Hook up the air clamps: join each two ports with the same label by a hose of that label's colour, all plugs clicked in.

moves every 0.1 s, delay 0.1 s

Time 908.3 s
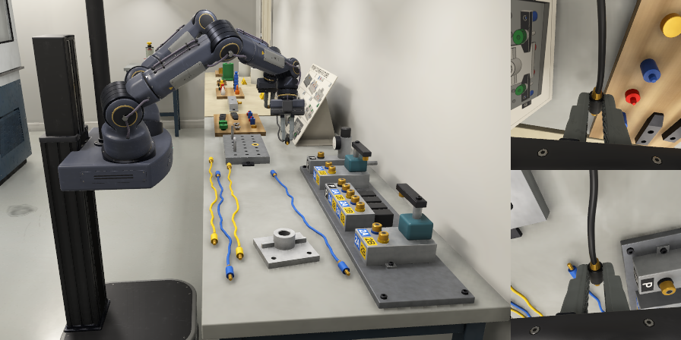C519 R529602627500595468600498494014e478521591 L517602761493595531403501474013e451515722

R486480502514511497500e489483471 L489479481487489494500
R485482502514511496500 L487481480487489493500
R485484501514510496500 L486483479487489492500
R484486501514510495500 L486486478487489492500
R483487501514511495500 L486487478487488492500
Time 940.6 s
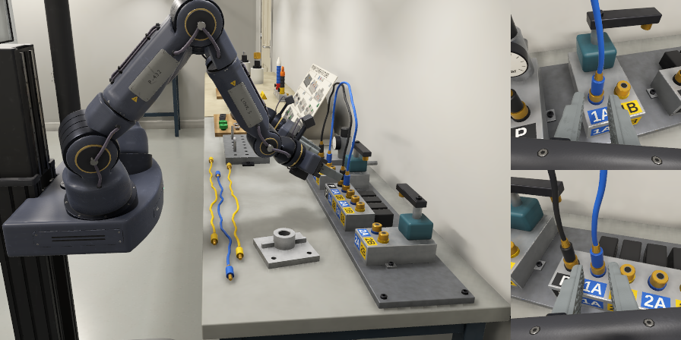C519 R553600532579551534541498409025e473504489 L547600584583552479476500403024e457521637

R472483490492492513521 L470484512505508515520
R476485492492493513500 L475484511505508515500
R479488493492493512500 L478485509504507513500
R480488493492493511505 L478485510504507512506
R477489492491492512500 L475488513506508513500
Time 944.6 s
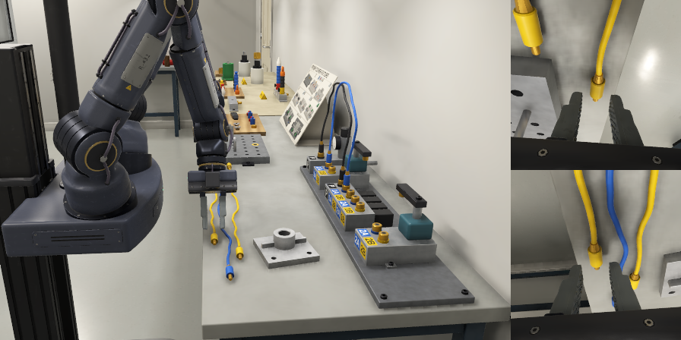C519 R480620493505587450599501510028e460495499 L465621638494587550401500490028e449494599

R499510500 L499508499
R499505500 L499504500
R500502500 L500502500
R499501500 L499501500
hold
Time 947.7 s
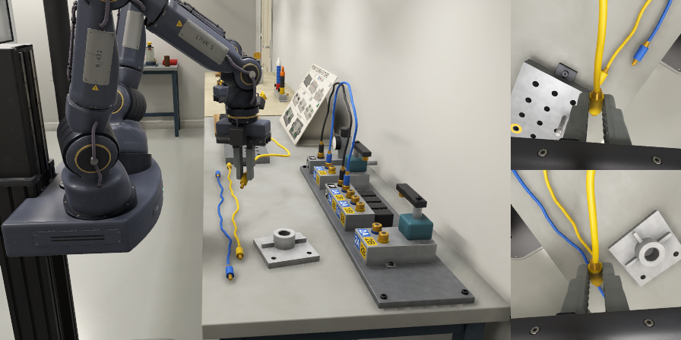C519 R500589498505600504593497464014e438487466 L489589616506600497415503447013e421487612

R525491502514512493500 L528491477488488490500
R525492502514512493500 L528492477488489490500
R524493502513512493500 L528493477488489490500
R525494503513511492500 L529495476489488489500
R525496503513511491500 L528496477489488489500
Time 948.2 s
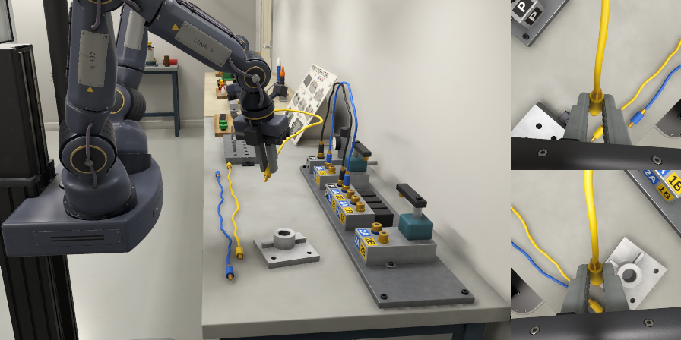C519 R514585499521594526583497444014e438488463 L504585604526594478430503429013e424487612

R524498503512512491500 L527497476490489488500
R524499504512512490500 L528499475491489488500
R524501504511511490500 L527501475491489487500
R524503504511511489500 L527503475491489487500
R524504505511511489500 L527505475492488486500
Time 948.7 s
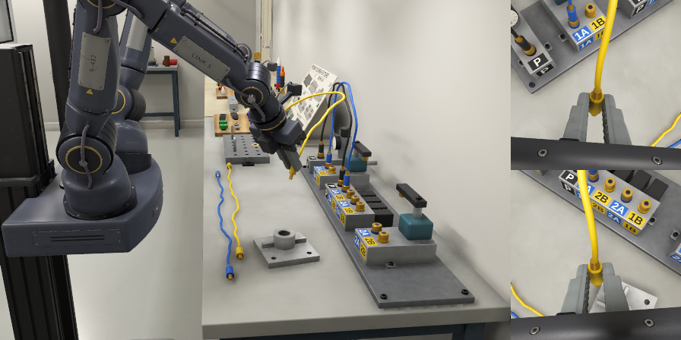C519 R528585501544581539568498427014e443490460 L520585590551581470447502415014e430489612

R524505504509511489500 L528505476493489487500
R522505503508510490500 L525505480495490489500
R521504502507509491500 L523505484496491490500
R523504502507509491500 L526504485495492490500e528533537
R532505504507509490500 L536504486495491488500e538541533
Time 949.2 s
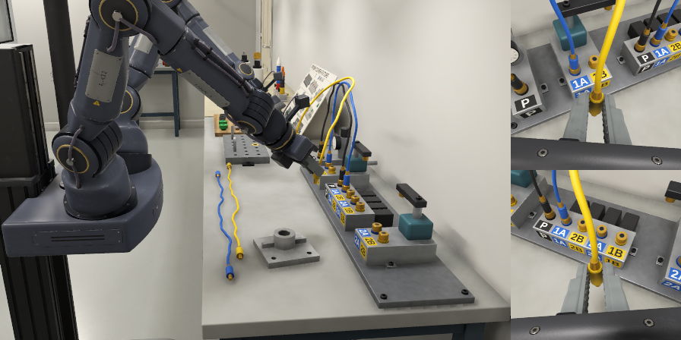C519 R541588503566565539552499415014e453501447 L535588579572565474465501406014e443500625

R541506504507510489500 L543507486496491487500e544545521
R541511506505508490500 L542512487497493490500e543542509
R535515508503505493500 L536515490498495493500e537537502
R524514508502502496500 L526514493
R514512507 L516511495
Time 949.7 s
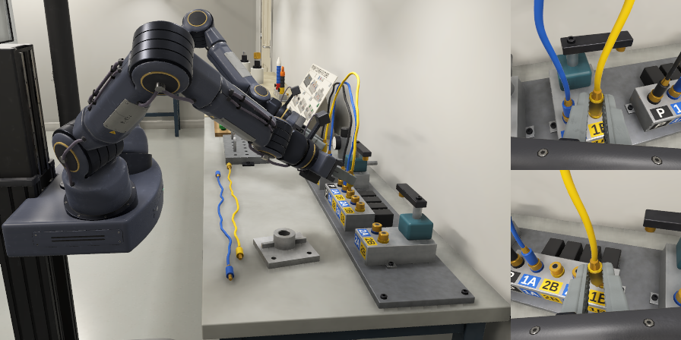C519 R560593505579551534540500408014e467520438 L554594573584551481478500402014e461517630

R506506504 L506505497
hold
hold
hold
L499500500
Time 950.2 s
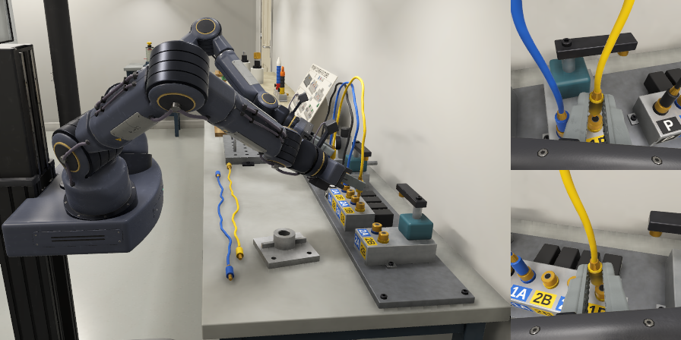C519 R564597506580549535540500408014e472525438 L558597572584550481478500402014e465521629

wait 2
L499499500
hold
R501503499500500499500 L498502499500500499500
R502507497501501498500 L498506499499500498500
R502508497 L499507499
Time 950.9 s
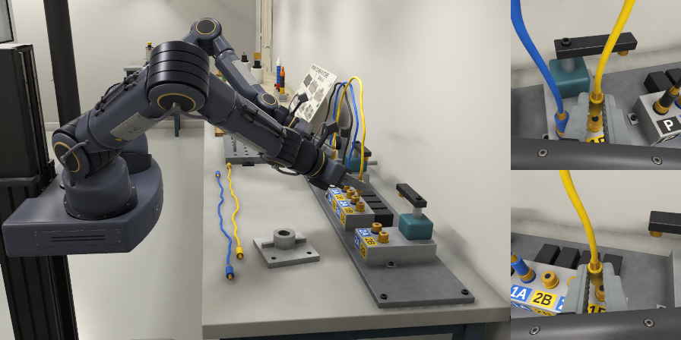C519 R564598506580549535540500408014e473528437 L558598571585550481478500403014e466524630

R500507499 L499505499
R499506500 L498505500
R499508500 L498507501
R498511501 L499511500500500501500
R498517501500499502500 L499518500500500503500
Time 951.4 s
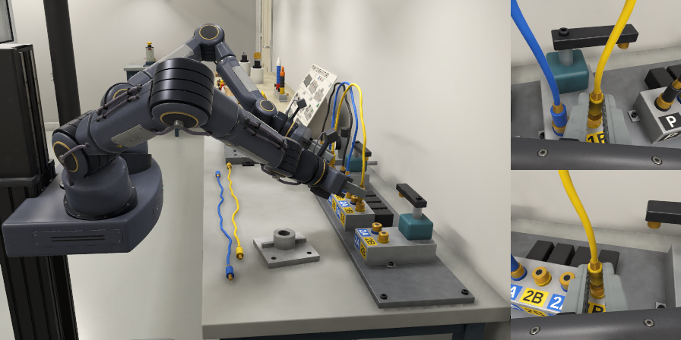C519 R565601505581547534539500408014e474532435 L558601571586548481478500402014e467526631

R498523501500499504500 L498524500501500504500
R497525501499500506500 L497528501501500506500
R497526501499500507500 L497528501
R497520501 L498523501
R498512501500499505500 L498511501500501505500e499499500
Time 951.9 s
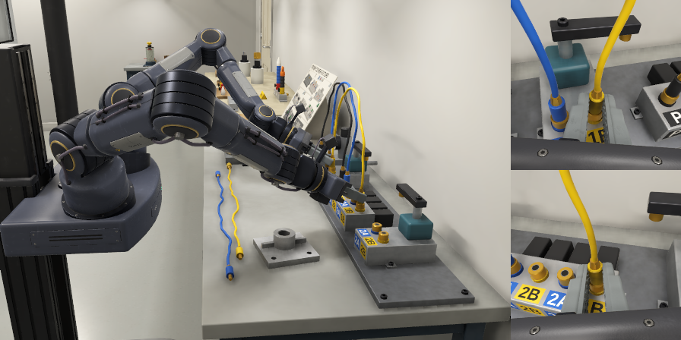C519 R565604505582546534539499408014e475536434 L558604571586547481479501402014e469530631

R498503501499499503500 L499502500500501503500e497496501
R498499501499499502500 L499497500500500502500
R498497501 L499495500500500500500
R498496501500500500500
hold
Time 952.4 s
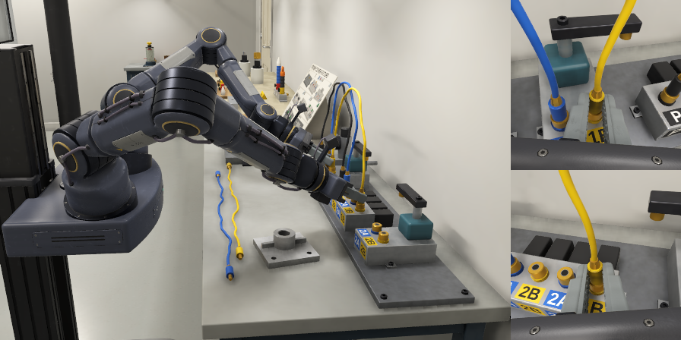C519 R565604505581548535539500408014e474534435 L558604571585549481478500403013e468528631

hold
R498498501 L499497500500500499500
R498500501500500500511 L499499500500500499511
L499500500
hold
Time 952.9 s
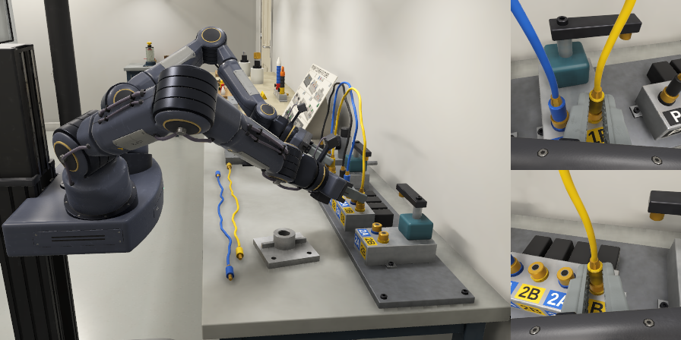C519 R565604505581548534539500408014e475533435 L558604571585549481478500403013e468528631

hold
hold
L499501501
R498500499 L497500501
R490497496 L490497502
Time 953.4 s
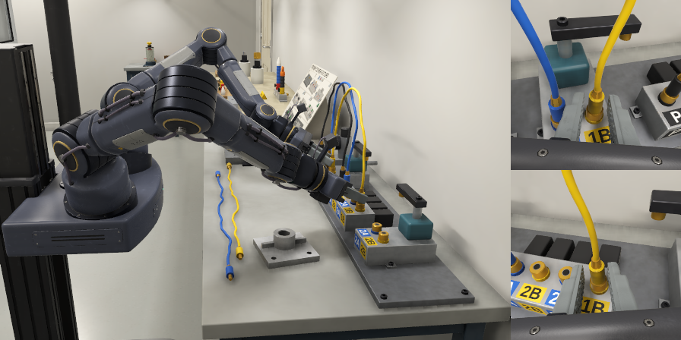C519 R565604506581548534539500408025e475534435 L558604571585548481478500403024e468529631

R481492492500499500505 L480493504500500501505
R471487487498498503500 L469487507501502504500
R465483485495496507514 L463483508503504508509
R467482487493493512500 L465483507505506513500
R472483489492492514510 L470484506505508515507
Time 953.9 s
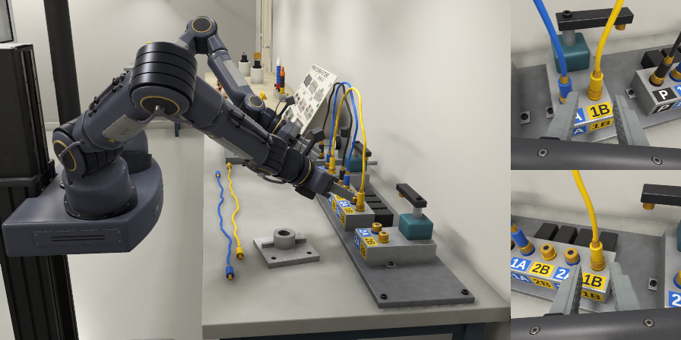C519 R552599500576555536543499410039e462515437 L544598574580556479474501404038e456512630

R481485493493494511500 L479486504504507512500
R487489495495496507500 L486491502503505508500
R491493496497497506500 L490495501502503507500
R491494496497497506500 L491494501502503506500
R490493496496496505500 L491492502502503505500e490480449
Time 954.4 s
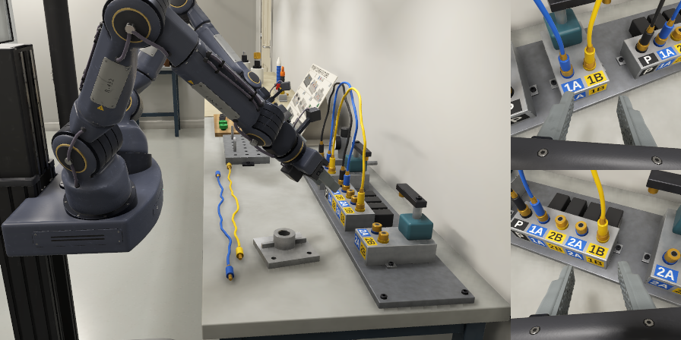C519 R544593497562569536552498414046e455500451 L536594576567570476464501407045e447497615

R487493495495495506505 L487492504503504507506e489483447
R483492493493494509500 L483490504505506509500e487486454
R480491491492493510509 L478492506507507512509
R477493489490491511500 L474494508508508513500
R474495487489490512510 L471495509509510514500
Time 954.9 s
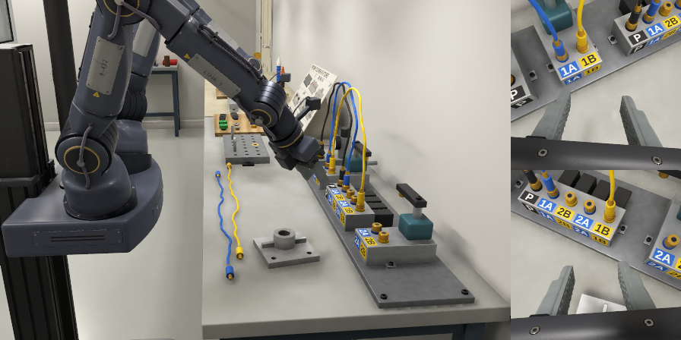C519 R536589494548581534560498420046e448492462 L528589577553581475455502411054e440488591

R473496486488490512500 L470496509509510514500
R473497486488490511500 L470498509509510514500
R473499486488489511500 L469500509510511513500
R474500486487488510500 L469501510510512512500
R474501487487488509500 L470502509510512512500
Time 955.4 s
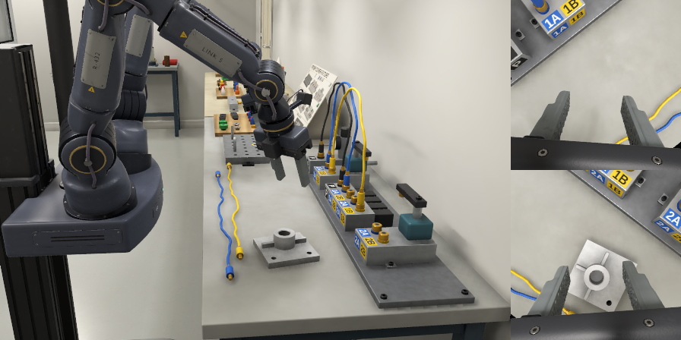C519 R521587486521595521577497436056e443488466 L511588582524596484436503423054e433486583

R474503486487488509500 L470503509511512512500e497500488
R474504485487488509500 L470504509511512511500e497500486
R475504486487488508500 L471504509511512510500
R476505487487487507500 L472506510511513509500
R477507487487487506500 L473507510512513509500
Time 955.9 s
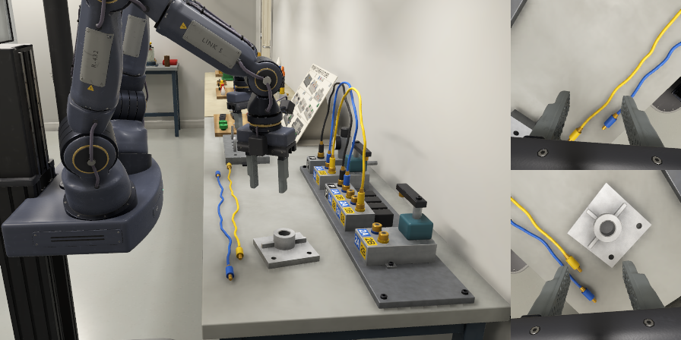C519 R507589478503600499590497456056e441487467 L496590588503600501420503440054e430485577

R478508486487487505500 L475508509512513508500
R478509486486487504500 L475509509512513507500
R479510487486486504500 L476510510512513506500
R480511488487486503500 L477511509513514506500e498504478
R482513488487487503500 L479514508513514506500e500506474
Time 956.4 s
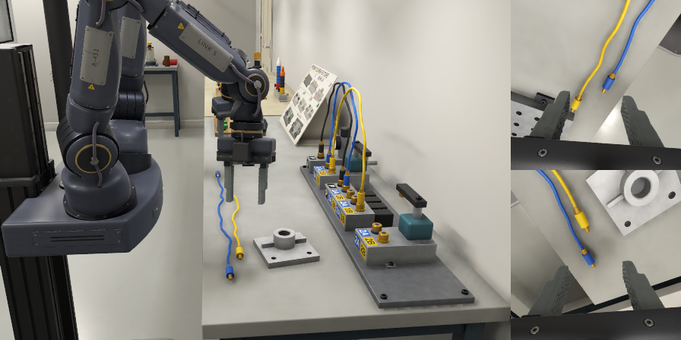C519 R497594471498597477598497479056e440487469 L484594593493597522408503460054e429486572

R483515489487487502500 L481515508512513505500e503508474
R486518491487487502500 L484518508511512504500
R490518493489489501500e517504512 L488518506510511504500
R494517496492491501500 L493518504508509503500
R497515498494494500500 L496515502505506501500
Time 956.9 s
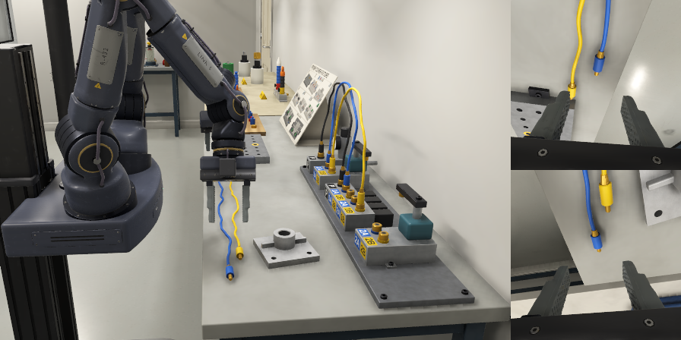C519 R489603466502589455600499503056e445488474 L475603597493589545401500484054e431490557

R499508500497497500500 L498509501502503500500
R499502500 L499502501501501500500
hold
L499499500
R499500500500500500490 L499501501500500500489
